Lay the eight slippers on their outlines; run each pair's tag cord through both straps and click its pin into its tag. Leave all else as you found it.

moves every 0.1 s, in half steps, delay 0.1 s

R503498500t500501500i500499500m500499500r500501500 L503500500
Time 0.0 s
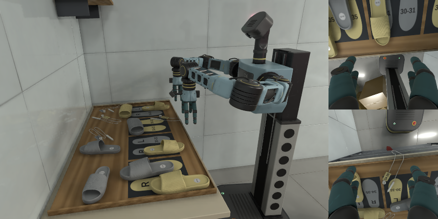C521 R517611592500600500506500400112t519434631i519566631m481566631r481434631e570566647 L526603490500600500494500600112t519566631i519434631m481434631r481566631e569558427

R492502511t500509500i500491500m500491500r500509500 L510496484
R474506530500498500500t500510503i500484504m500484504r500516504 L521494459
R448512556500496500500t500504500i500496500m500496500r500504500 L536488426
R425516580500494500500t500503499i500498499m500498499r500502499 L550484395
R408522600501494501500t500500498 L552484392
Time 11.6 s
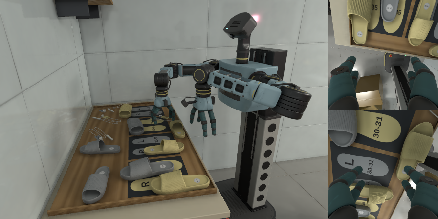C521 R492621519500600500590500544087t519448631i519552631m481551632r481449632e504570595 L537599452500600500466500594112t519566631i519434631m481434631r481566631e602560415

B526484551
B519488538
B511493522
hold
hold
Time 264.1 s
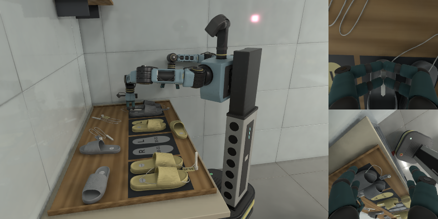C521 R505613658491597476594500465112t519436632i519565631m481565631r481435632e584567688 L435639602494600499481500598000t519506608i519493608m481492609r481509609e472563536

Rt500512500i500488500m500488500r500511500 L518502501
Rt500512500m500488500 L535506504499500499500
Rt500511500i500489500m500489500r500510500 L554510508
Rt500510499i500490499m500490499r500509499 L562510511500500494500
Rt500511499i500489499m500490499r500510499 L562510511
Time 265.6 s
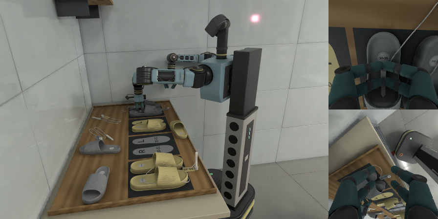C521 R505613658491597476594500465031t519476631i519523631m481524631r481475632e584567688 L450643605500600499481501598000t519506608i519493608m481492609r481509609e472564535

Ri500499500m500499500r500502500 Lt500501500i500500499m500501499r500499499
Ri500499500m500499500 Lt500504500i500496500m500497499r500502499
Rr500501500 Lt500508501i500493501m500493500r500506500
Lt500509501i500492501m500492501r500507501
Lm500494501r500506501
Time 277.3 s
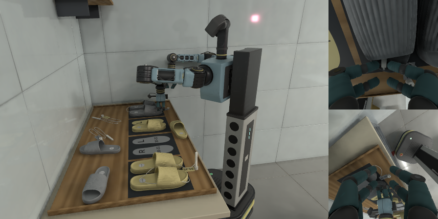C521 R505613659491597476594500465026t519479631i519521631m481521631r481479631e584567688 L488643608500600500500500600011t519514609i519486609m481486609r481514609e472562538

Li500505500m500505500r500495500
Lt500495500i500505500m500505500
Lt500495500i500505500m500505500r500495500
Lt500501500i500501500m500501500r500499500
Lt500499498i500503497m500502498r500498498
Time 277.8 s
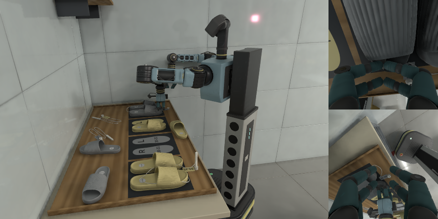C521 R505613659491597476594500465026t519479631i519521631m481521631r481479631e584567688 L488643608500600500500500600000t519508609i519492610m481493609r481508609e472562538

Li500504496m500502497
Lt500497498i500504497m500503497r500497497
hold
Li500504498r500497499
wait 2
L520494503
L540488508
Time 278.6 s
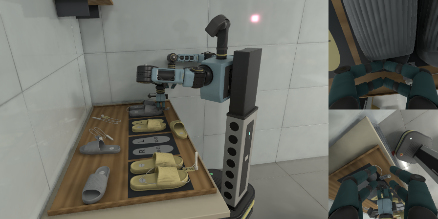C521 R505613659491597476594500465026t519479631i519521631m481521631r481479631e584567688 L488643608500600500500500600000t519509609i519492609m481494608r481506608e472562538

L564484512
L577482516500498497500e503488540
L582472519500496492500
L581458520501492484500
L579444522503488475500
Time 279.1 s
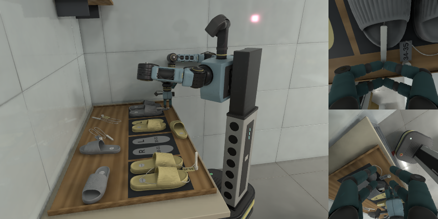C521 R505613659491597476594500465026t519479631i519521631m481521631r481479631e584567688 L502639611502600500499500600000t519508609i519492610m481494608r481506608e472560543

L577436522502486469500
L575432523504484465500
L574430525504484465500
L572428526505486466500
L565432525510494470500
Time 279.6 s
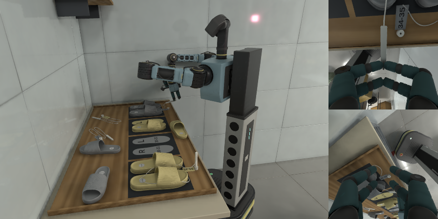C521 R505613659491597476594500465026t519479631i519521631m481521631r481479631e584567688 L518626616523597503488499599000t519508609i519492610m481494608r481506608e473558546

L531456519520520488500
L493482513531548508500e500496486
L462504508541570526500e497504472
L445514505547580538500e497506460
L441518504549584542500e495516451
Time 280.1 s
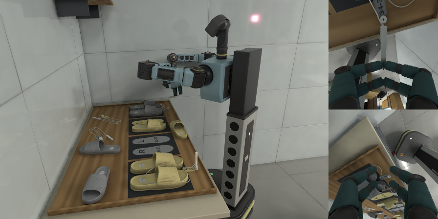C521 R505613659491597476594500465026t519479631i519521631m481521631r481479631e584567688 L521619620528595513508485599000t519508609i519492610m481494608r481506608e473558544

L438520504550584543500e498516442
L439520502550586543500
L439520502550586543500
L439520502550586543500
R500498494497500500500 L436520502550586543500
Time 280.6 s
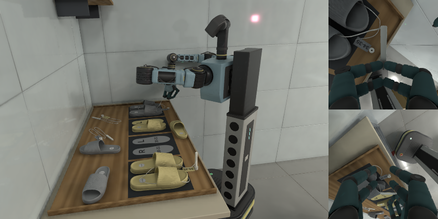C521 R505613659491597476594500465026t519479631i519521631m481521631r481479631e584567688 L507624621513592538573466559000t519508609i519492610m481494608r481506608e472562532

R491492480487500504500 L436520502550586543500
R481486465475500509500 L436520502550586543500
R472480448463500515500 L438520504549582542500t500498499i500505496
R465478438455500518500 L441520504547576540500e512518462
R462476433451502519500 L449516503540562533500e510516473
